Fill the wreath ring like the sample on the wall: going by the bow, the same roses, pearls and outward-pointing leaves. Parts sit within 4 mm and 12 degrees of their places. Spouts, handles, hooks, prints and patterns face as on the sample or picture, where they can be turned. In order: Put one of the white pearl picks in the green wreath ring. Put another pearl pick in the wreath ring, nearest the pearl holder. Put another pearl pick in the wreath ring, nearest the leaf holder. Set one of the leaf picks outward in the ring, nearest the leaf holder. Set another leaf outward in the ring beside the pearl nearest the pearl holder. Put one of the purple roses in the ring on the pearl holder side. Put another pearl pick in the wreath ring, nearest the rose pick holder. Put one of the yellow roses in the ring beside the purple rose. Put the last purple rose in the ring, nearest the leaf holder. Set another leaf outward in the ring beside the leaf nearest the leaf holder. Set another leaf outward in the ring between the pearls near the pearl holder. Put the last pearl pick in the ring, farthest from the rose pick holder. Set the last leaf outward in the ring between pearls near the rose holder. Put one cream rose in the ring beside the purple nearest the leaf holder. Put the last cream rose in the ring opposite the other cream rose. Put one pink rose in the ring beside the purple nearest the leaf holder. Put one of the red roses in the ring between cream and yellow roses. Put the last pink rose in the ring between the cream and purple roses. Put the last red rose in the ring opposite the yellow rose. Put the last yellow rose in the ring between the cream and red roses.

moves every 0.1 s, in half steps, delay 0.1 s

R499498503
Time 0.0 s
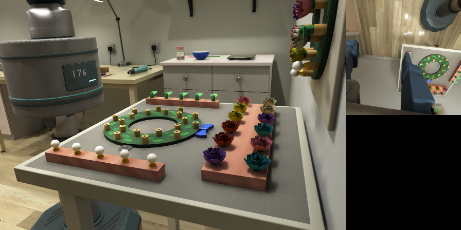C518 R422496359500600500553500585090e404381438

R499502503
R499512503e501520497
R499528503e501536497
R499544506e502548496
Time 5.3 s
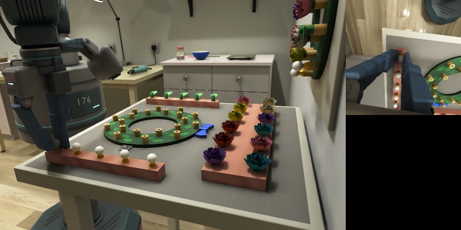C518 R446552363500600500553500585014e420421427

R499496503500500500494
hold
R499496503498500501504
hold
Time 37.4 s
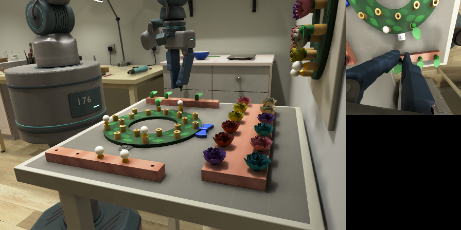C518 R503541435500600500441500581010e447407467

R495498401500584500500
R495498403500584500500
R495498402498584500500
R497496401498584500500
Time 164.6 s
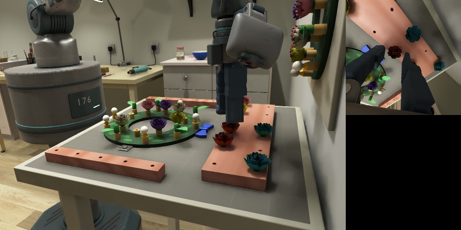C518 R529544369501600492513491401044e461451436

R500522504
R500524504
R498520504
R497516506
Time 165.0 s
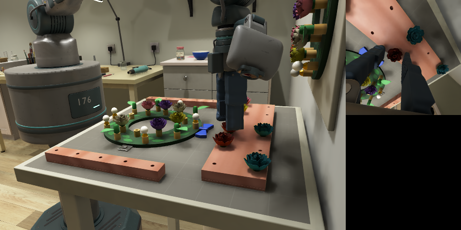C518 R529549369501600492513492401044e462454435

R497510506
hold
hold
R498498504500498500487
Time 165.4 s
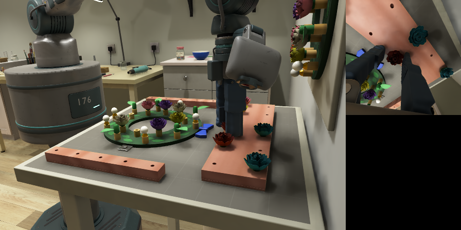C518 R529552369501600492513492401044e462454435

hold
hold
R500496504500502500494
hold
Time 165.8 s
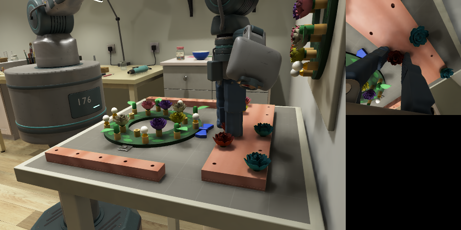C518 R529552370501600492514492401034e462454435

hold
R498498502
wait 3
R498484502
R498468504500498500500
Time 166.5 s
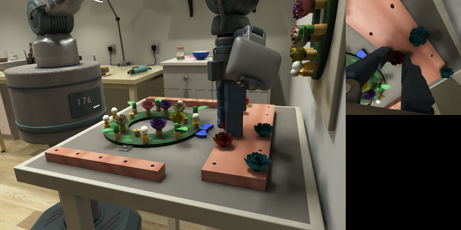C518 R529552370501600492513492401033e462454436

R495452508500494500500
R493448513500488500500
R483456528500470500500
R471470544500450500500
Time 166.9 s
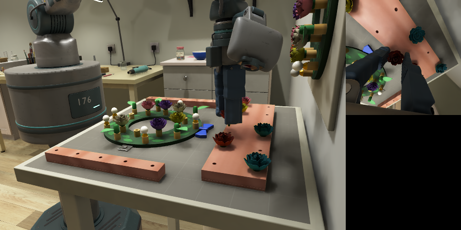C518 R528543371502600492520492402033e460445438

R463484558500436500500
R459492562500430500500
R457496564500428500500
R458498563500428500500
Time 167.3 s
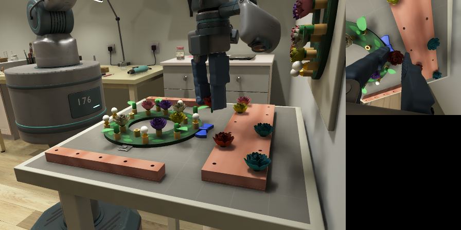C518 R520541382505600493562491422033e454429444

R462500562502432501500
R465504557501438501500
R471510545501450502500
R478516533501462502500
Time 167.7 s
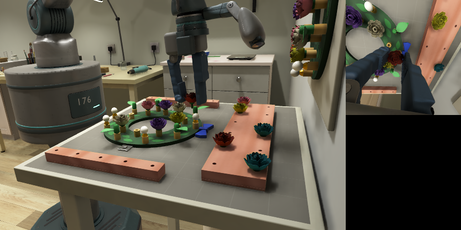C518 R513541394508600495591491459033e450420449

R487516519503478501500
R494512511502490499500
hold
hold
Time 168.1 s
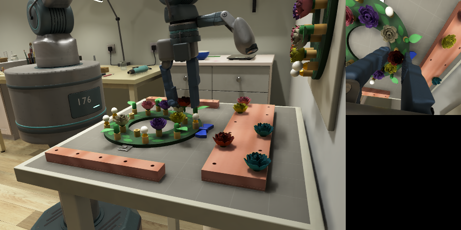C518 R511545398508600498596492472033e450420449

hold
R500498500
R500500500
R500506500
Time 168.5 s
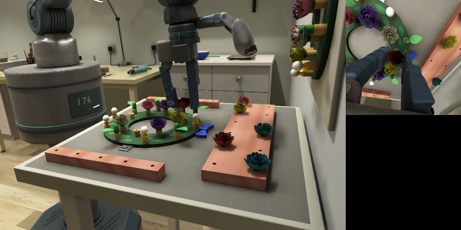C518 R511545398508600498596492472033e450421448

R500514500
R500518500
R500516500
R499514503
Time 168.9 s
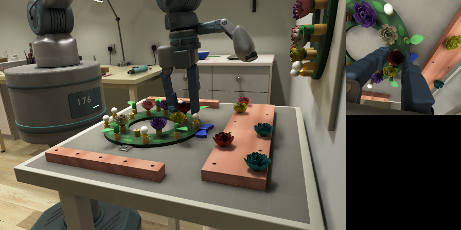C518 R511549397508600498596492472033e451423447

R499514503
R499514503
R499514503
R499512503
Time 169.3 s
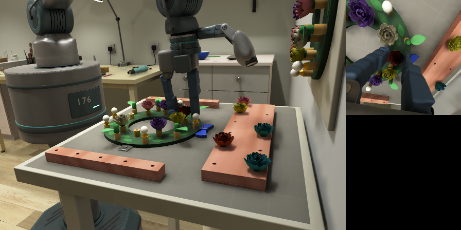C518 R511551397508600498596492472033e452424447

hold
R499504503500498500507
hold
hold
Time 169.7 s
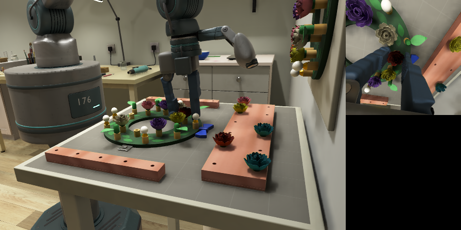C518 R511551397508600498596492473033e452424446

hold
hold
R499498503
hold
hold
hold
R499498503500500500511
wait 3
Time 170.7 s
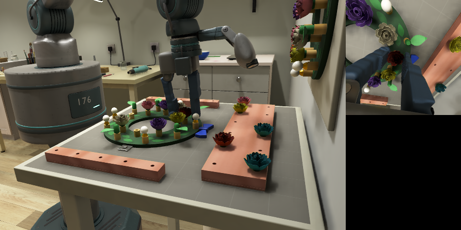C518 R511551397508600498596492473043e452424447

hold
hold
hold
hold
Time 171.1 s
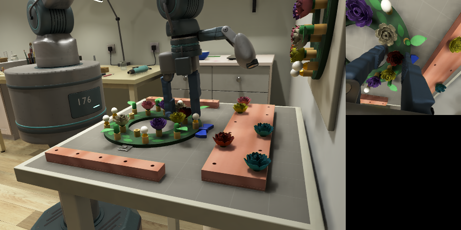C518 R511551397508600498596492473044e452424447

R500484500
R500470500
R500456500
R496454499
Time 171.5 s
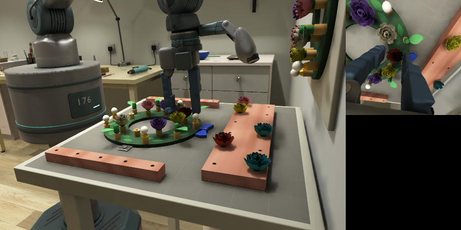C518 R511547397508600498596492473044e451422448

R481466485501500504500
R461484471502500508500
R450498461503500510500
R453500462501500510500
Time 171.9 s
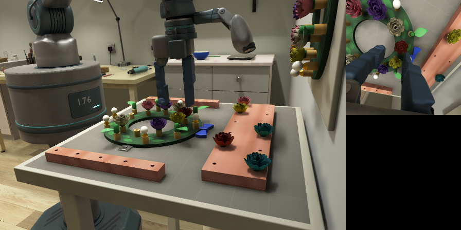C518 R505542392504600499596496473044e448421446

R465500475500502508500
R482500489
R493502498501500502500
R499506502
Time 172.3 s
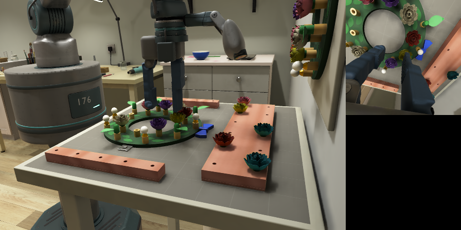C518 R500543388500600500596500472044e447422443

R501508502
R501510502
R499508502
R499512502
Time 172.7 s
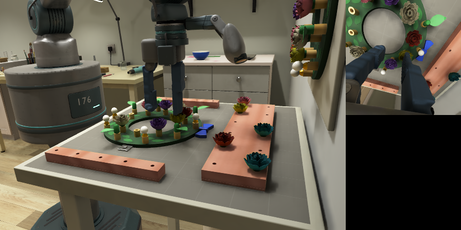C518 R500545388500600500596500473044e447423443

R499514502
hold
R499510502
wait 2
R499500502
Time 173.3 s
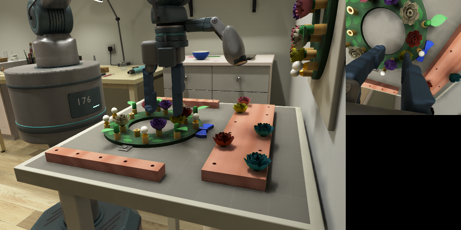C518 R500545388500600500596500473044e447424442

R501490504
R512478511500492500500
R528472523499480498500
R557478545499462496500
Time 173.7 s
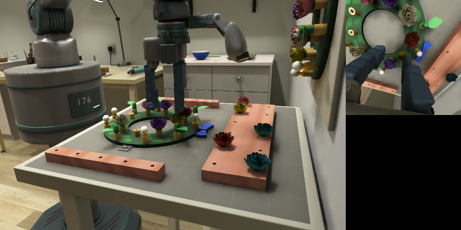C518 R503542390500600500598500479044e448422444

R584488565499448496500
R602496576499438496500
R605498580500434494500
R604498580500434494500
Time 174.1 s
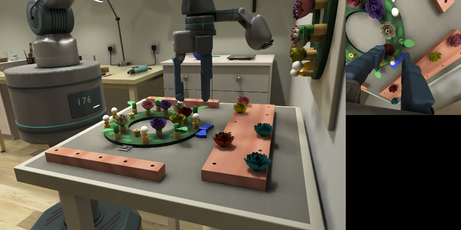C518 R523541404503600500598497521044e457425452

R602496581503434494500
R599500578504436495500
R591502570503442493500
R571506556503454495500
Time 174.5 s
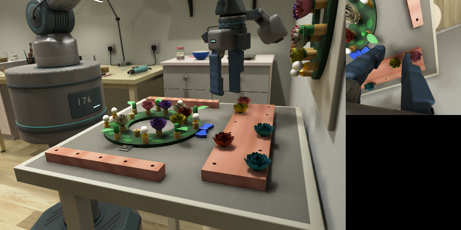C518 R543542420505600504578494562044e467432458

R552510541502466497500
R530510523503480497500
R512508511
R500502503501498499500
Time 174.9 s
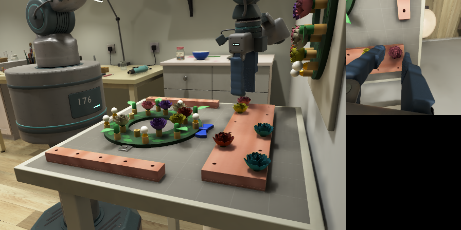C518 R551544426506600506567492574044e471437460

R499500501
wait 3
R497496500
R496496499
hold
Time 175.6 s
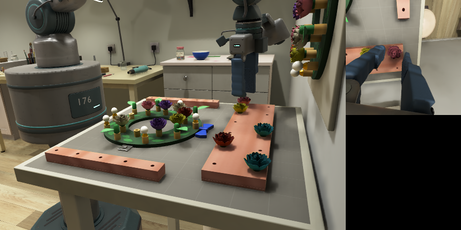C518 R551544426506600506566491574044e471437460

hold
R497496500
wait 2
R499506501
R499516501
